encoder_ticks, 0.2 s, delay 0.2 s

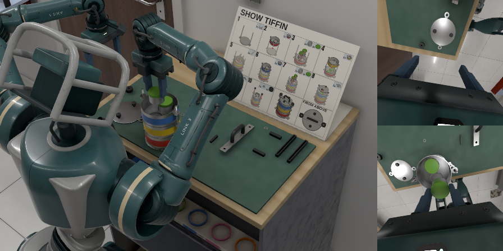R joints 130 5 -101 88 -50 86 77, 371 52 225, 0 0 -100, 0 -100 0, 43. L joints 139 59 -122 105 -65 95 -51, 412 307 198, 0 0 -100, -100 2 0, 100. Torso joints 360. Base. Camera -457 -809 1177, 55 49 -68, 63 -77 -6
3530,2105,893,3049,1483,3026,2924,43,3631,2715,656,3241,1314,3131,1467,100,360,0,0,2048

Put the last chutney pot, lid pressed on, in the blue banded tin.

3495,2077,870,3083,1450,2963,2957,32,3631,2716,657,3242,1314,3131,1467,100,360,0,0,2048
